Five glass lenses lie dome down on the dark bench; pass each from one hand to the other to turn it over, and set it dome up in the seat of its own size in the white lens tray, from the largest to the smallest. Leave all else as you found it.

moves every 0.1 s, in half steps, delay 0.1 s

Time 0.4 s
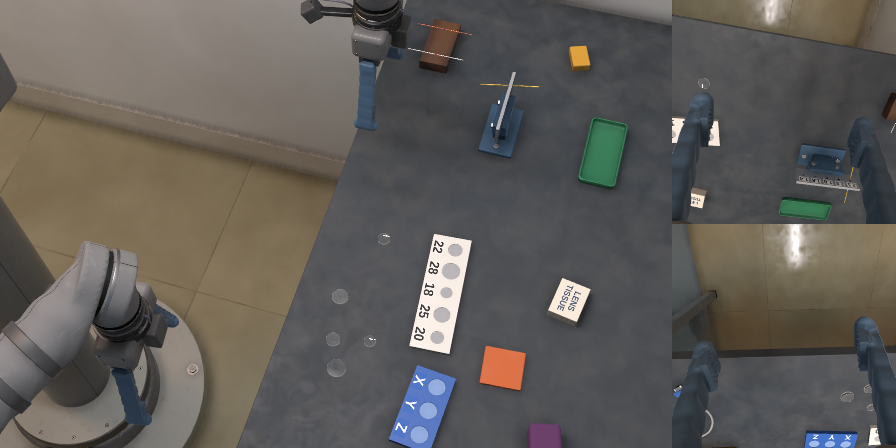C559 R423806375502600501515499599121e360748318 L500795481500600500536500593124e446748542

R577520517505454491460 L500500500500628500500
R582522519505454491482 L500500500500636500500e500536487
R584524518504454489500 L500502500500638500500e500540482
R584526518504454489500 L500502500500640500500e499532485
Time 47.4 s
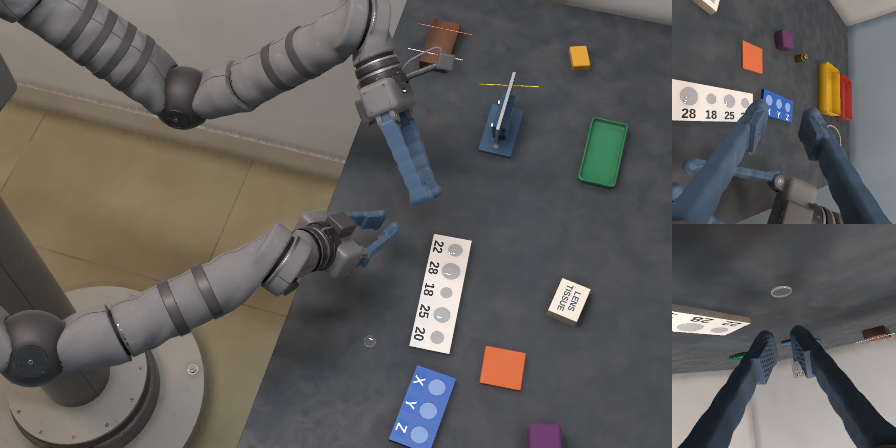C559 R501828442558560555433497574014e386788376 L515793431533550420469425441030e423805488

hold
hold
R498504501494508510516 L504502500486502509500
R496508502484514518500 L510506498472502516500
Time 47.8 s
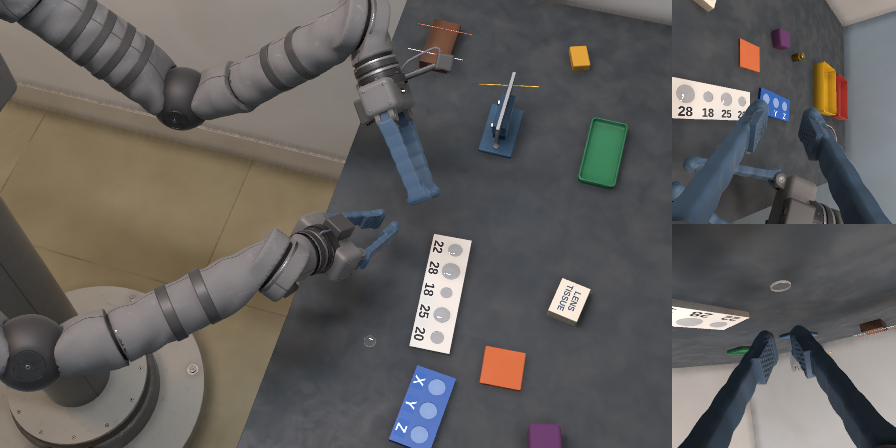C559 R501828442558559556433496574014e385789375 L515793432532549419470424442030e423805488

R493510503479520525500 L520512500462504522500
R490514502475522527500 L526516499458504524500
R487516502475524527500 L530518499458504524500e515484495
R488516503475524527500 L530520499458502524500
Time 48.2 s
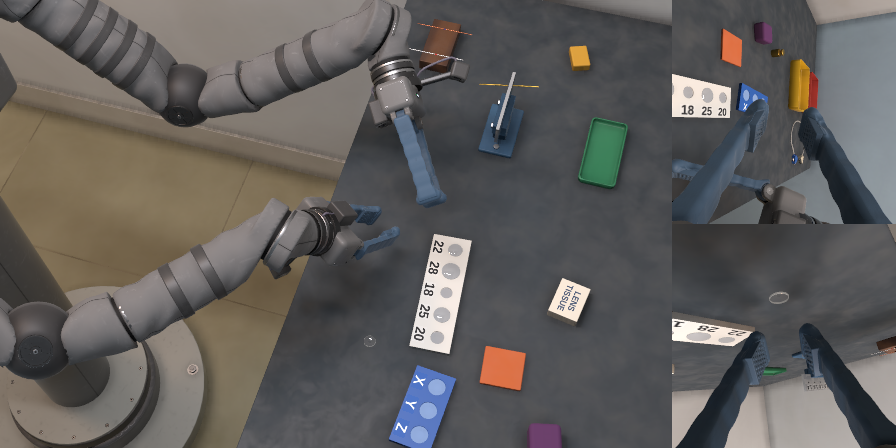C559 R500830442555572542442496581030e389785377 L518795431525535409479411460030e424804489

R490514502476524529500 L523514498458502524500
R493510499477522526500 L517510499460502523500
R495506498484516518500 L509504500473502517500
R497502499492508511500
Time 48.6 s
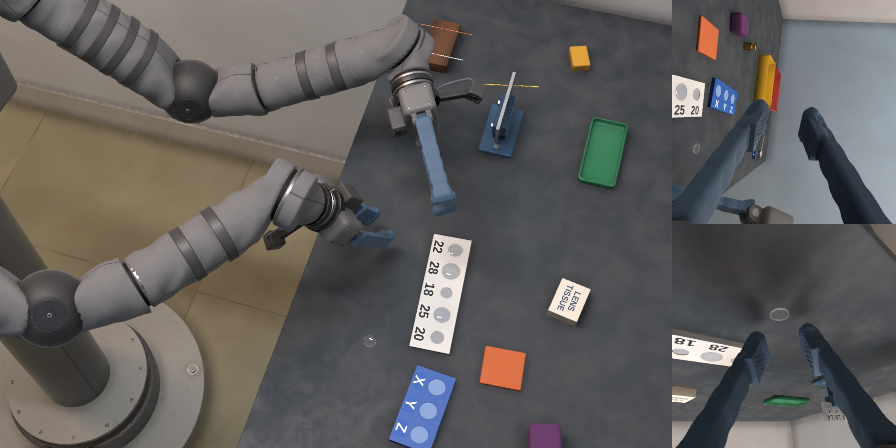C559 R499832442547585525454499589030e394778385 L522798431519515403492402483030e427801489

hold
hold
hold
hold
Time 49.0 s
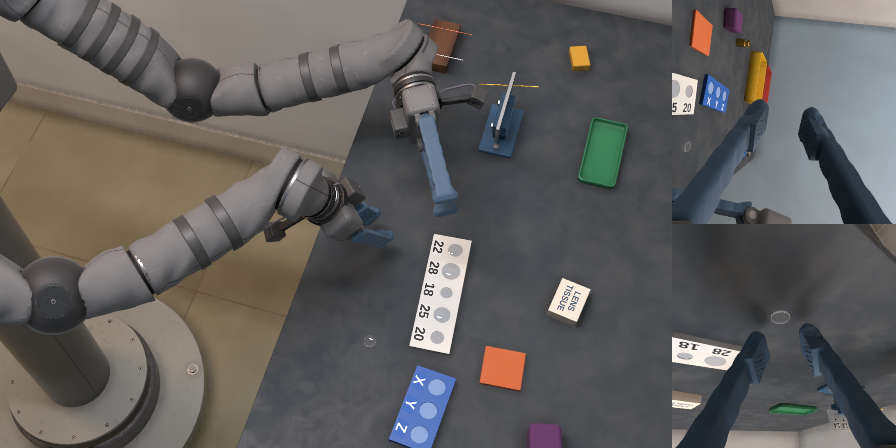C559 R498832442545587522456500590030e395776389 L522798431519512403495401487030e427801489

R513514505500500500494
R527528510
R528538513
R522536509
R512530506
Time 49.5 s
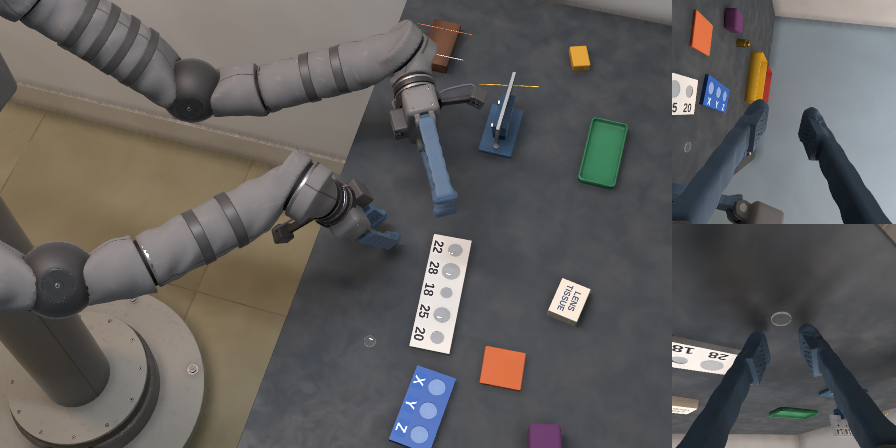C559 R501836443544587523456499590024e396773395 L522798431519512403495401486030e427801489

R505524502
R501516502
R500510500
hold
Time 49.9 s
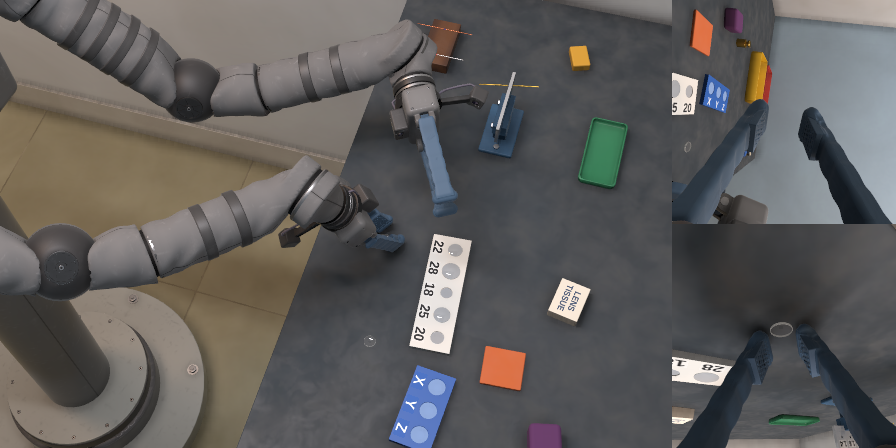C559 R503840444545587523456499590024e397773399 L522798431519512403495401486030e427801489

hold
R502504499500500500491
hold
hold
hold
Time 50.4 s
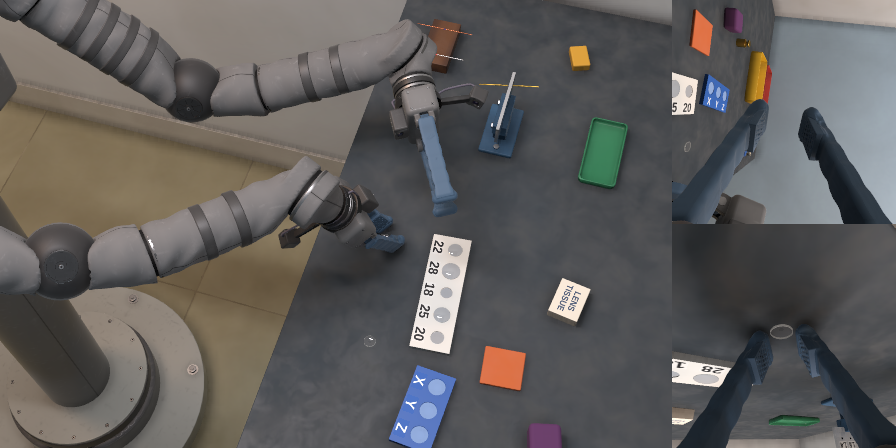C559 R503840444545587522456500590023e397773400 L522798431519512403495401486030e427801489

hold
hold
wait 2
R500488500510496489500 L500500500498500501500
R499472498518490478500 L500500500495500503500
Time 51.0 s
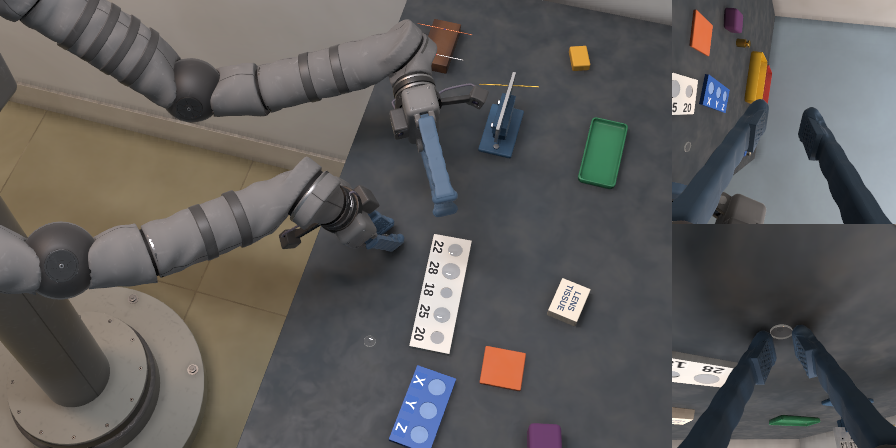C559 R503840444545586522456500590017e397773400 L522798431519512403495401486030e427801489

R496452491527488467500 L500500500491500504500
R493434486530486466500 L500498500489500505500
R492438484526488470500 L500498500489500505500
R495458485
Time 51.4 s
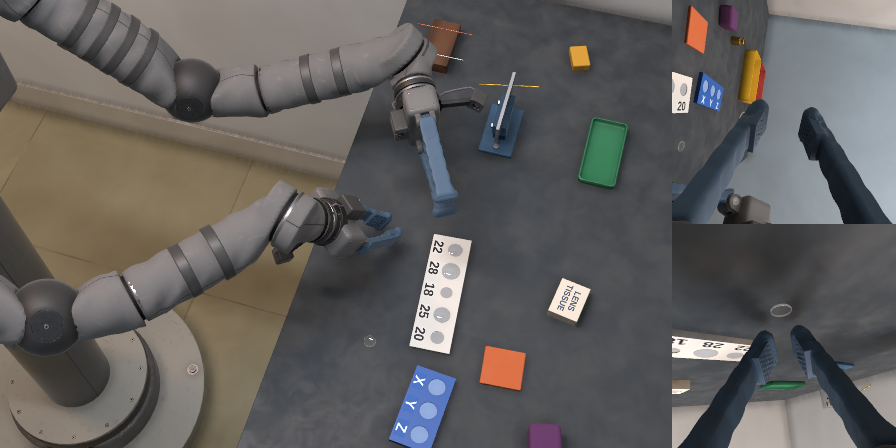C559 R502832443557574537450496586015e391782384 L522798431518508402497400491030e427801489

R497480495509496491500 L500500500
hold
R500500500502498499500
R500500500
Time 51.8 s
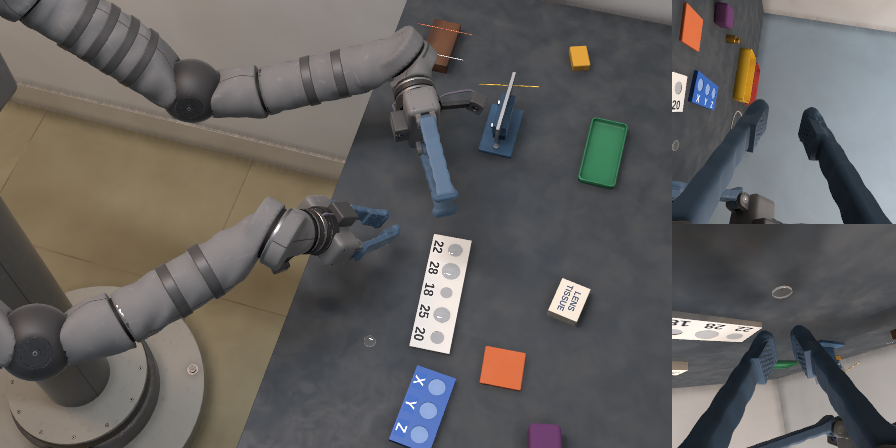C559 R502829441560568542447494585015e388786377 L522798431518506402498400494030e427801489

hold
R500500500500500500497
R503504505494498505500
R507506514485496511500
R508508523478494519500
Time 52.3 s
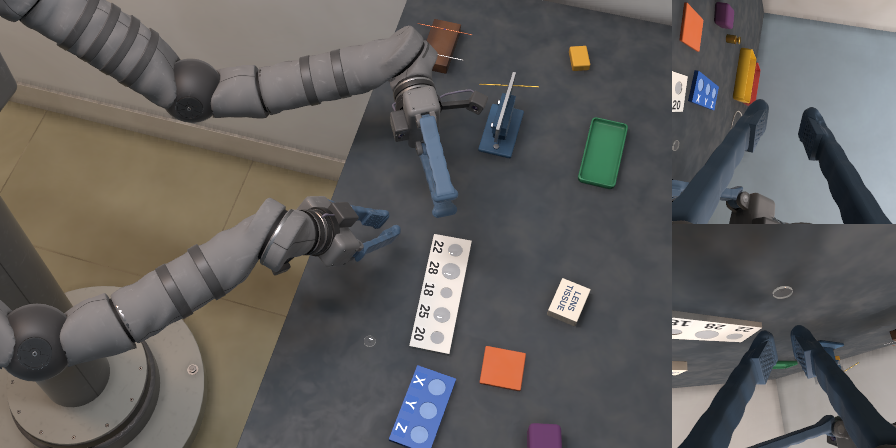C559 R502829441559569542447494584015e388785377 L522798431518506402498400493030e427801489

R508508523475494521500
R505506515479496517500
hold
hold
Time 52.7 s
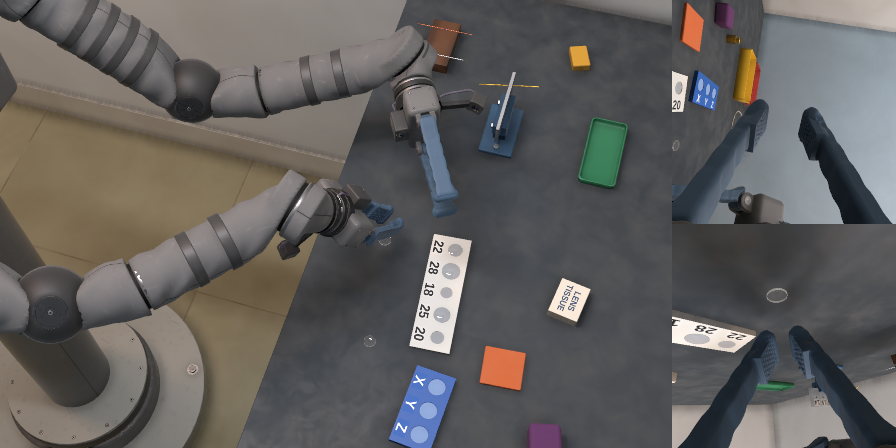C559 R503830445550579535444499583012e395777388 L522798431518506402498400493030e427801489

hold
hold
R504516505501490497500
R511532508505482496500
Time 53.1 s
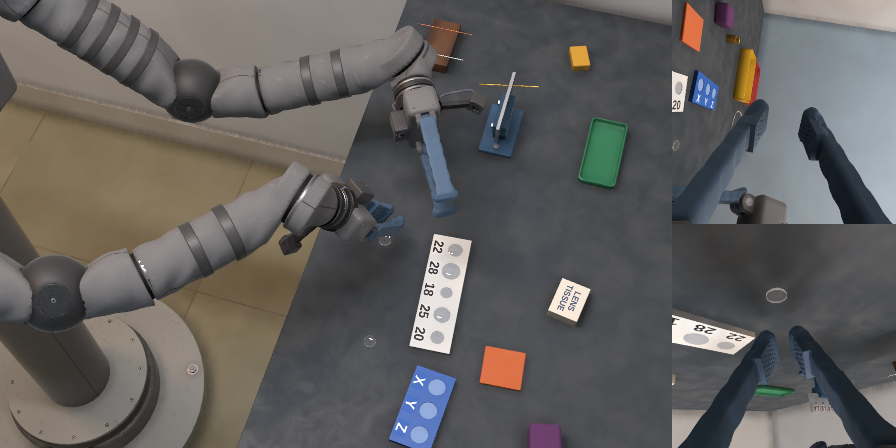C559 R504830445549581533444500583012e395775389 L522798431518506402498400493030e427801489

R511546510505484496500
R509544509
R505536506
R503526501
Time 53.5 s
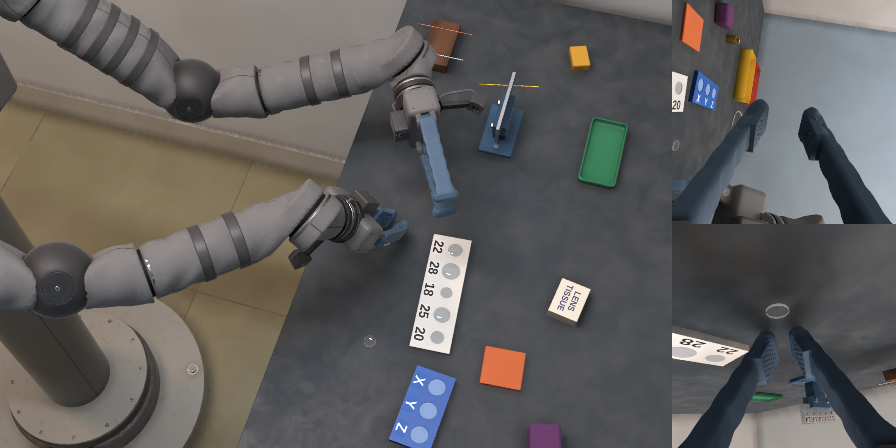C559 R505837447548579539437499578012e396775394 L522798431518506402498400493030e427801489

R499516498496500502500
R493508494494500505500
R486504489490500511500
R477504480486500518500
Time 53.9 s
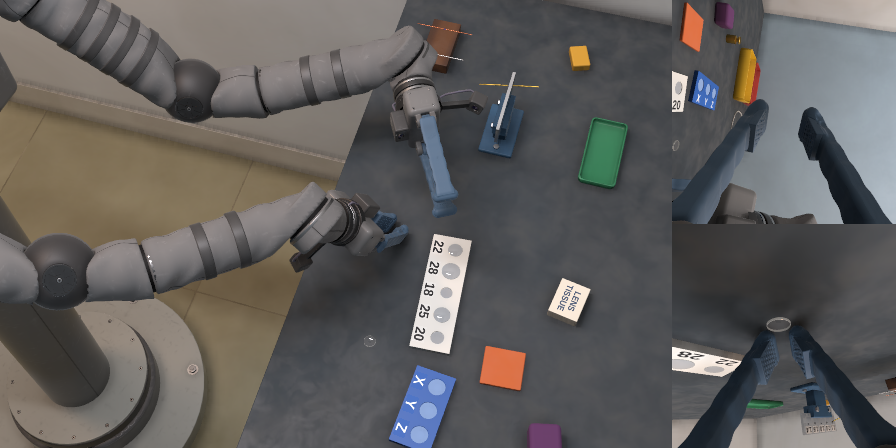C559 R505840446546580537437500578012e396775397 L522798431518506402498400493030e427801489

R468504471482500522500
R459502464481500525500
R450502460481500525500
R443502454481500525500
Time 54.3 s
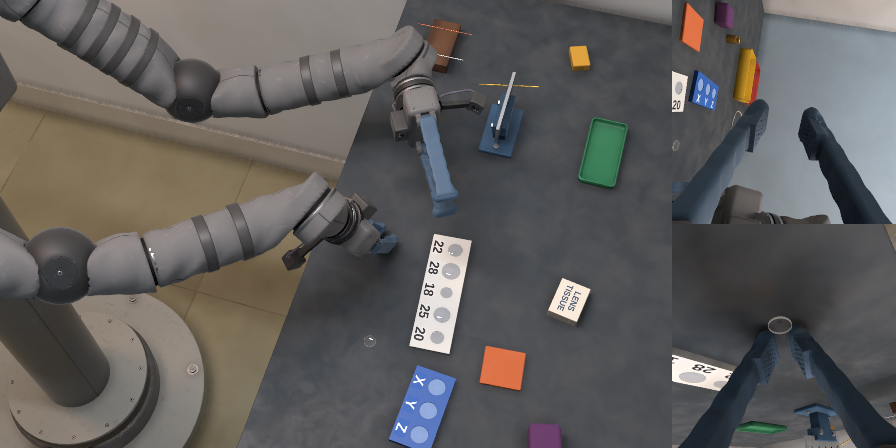C559 R499841442536589529437500578012e397772397 L522798431518506402498400493030e427801489

R438504449481500525500
R438504449481500525500
R442504452481500525500
R446502457481498525500
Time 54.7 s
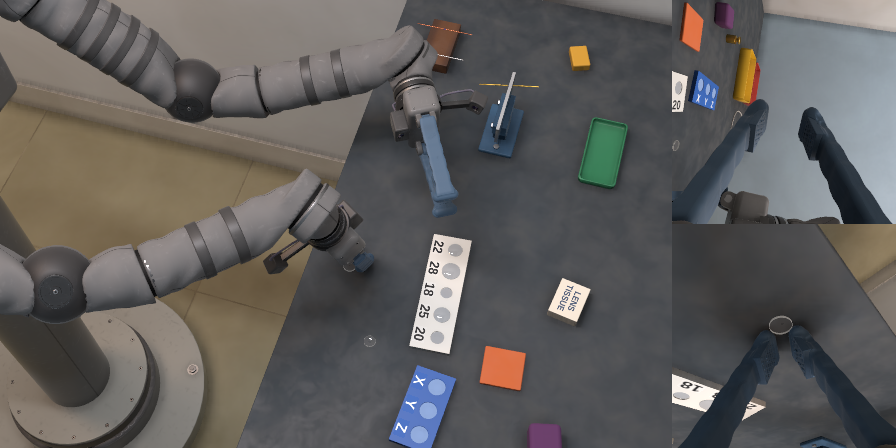C559 R489841434524595519438500578012e396774392 L522798431518506402498400493030e427801489

R454502464479500525500
R464502471481500525500
R474502482485500520500
R482502486489500514500
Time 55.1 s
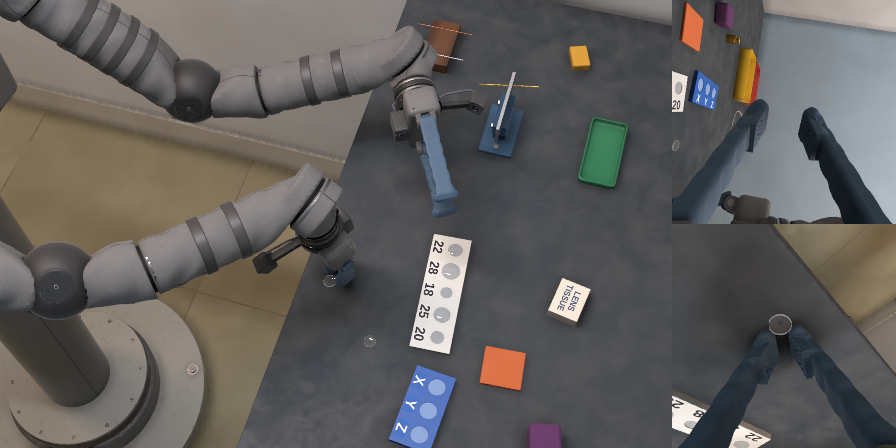C559 R482841428510599508437500578012e397772392 L522798431518506402498400493030e427801489

R489498492
R496490497495498504519
R499480498497490504500
R497472499497478504500
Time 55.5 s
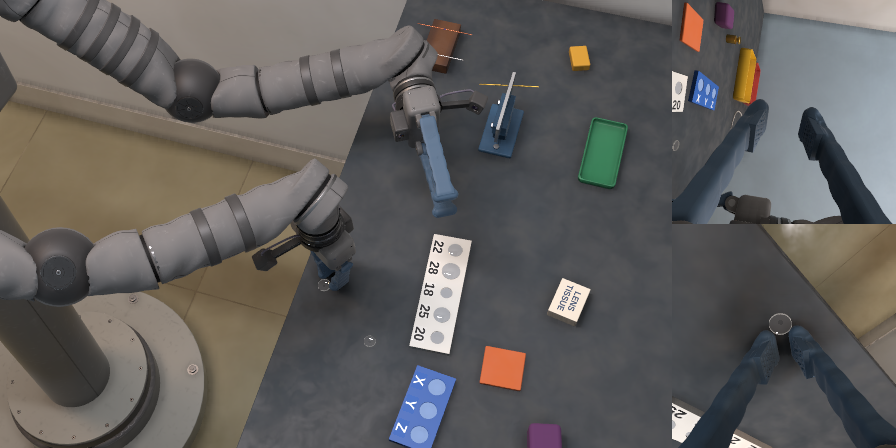C559 R480841426506600504437500578012e398769395 L522798431518506402498400493030e427801489

R493468494497466504500
R489466492495458503500e505484487
R486468489493452503500
R484472485494452505500
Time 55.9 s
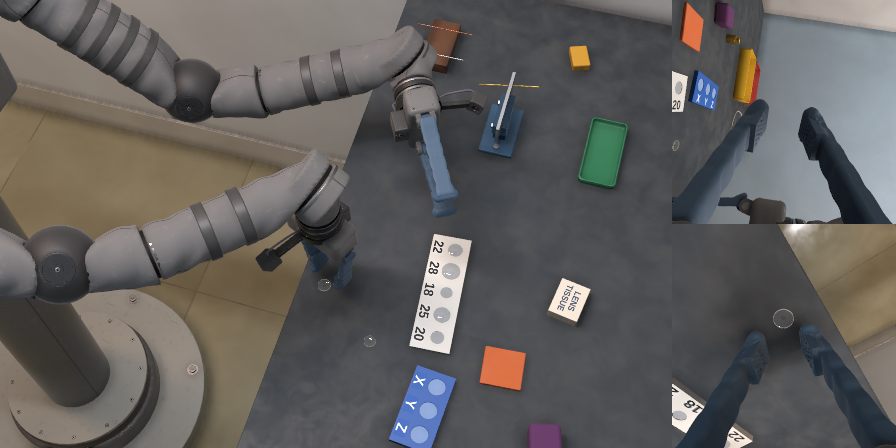C559 R479835425503600503423501564031e399767395 L522798431518506402498400493030e427801489

R483480488495456504500
R488488488495464504500
R492494493497476504500
hold
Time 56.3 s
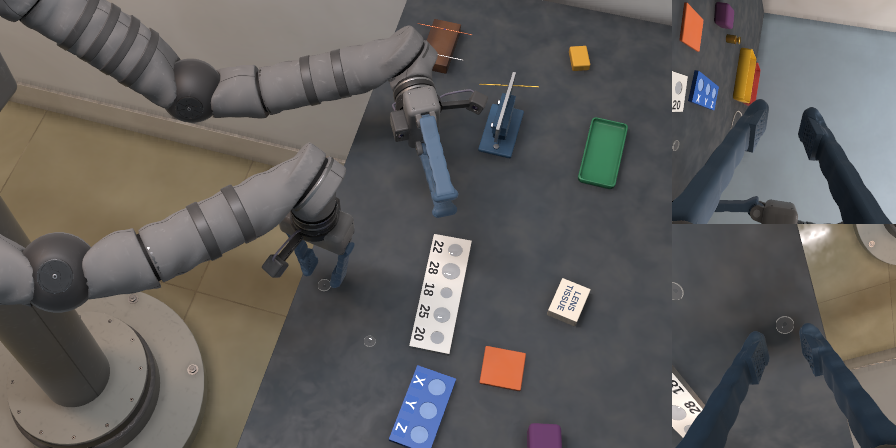C559 R477832423501600500410500543031e399766392 L522798431518506402498400493030e427801489

hold
hold
R500518500500500500493
R498534501
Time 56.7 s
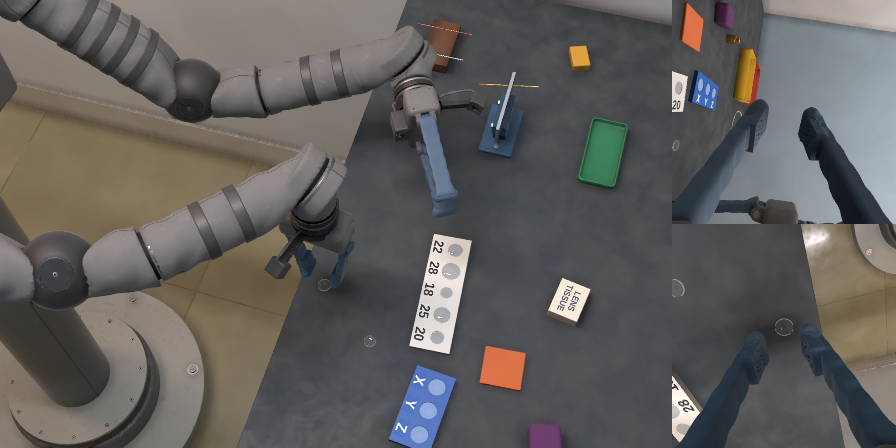C559 R477832423500600500408500540031e399766392 L522798431518506402498400493030e427801489

R498546501
R498544501
R500536500
R500526500
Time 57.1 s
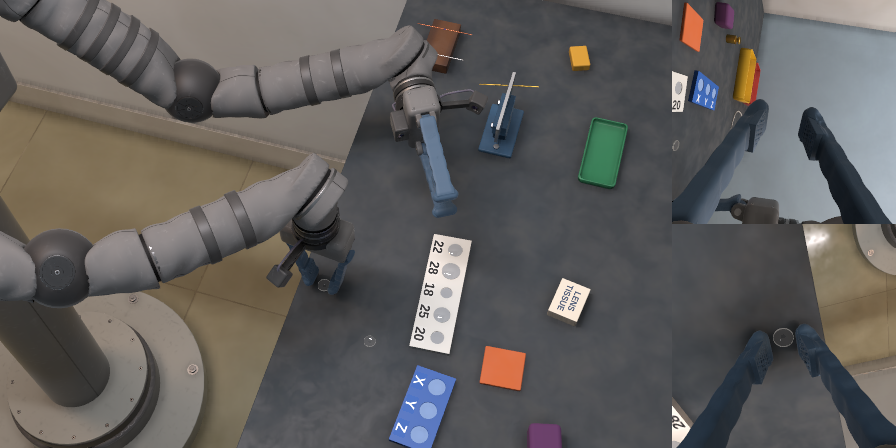C559 R476839423499600500408499540024e399767394 L522798431518506402498400493030e427801489

R501516502
R500510500
hold
R500502500
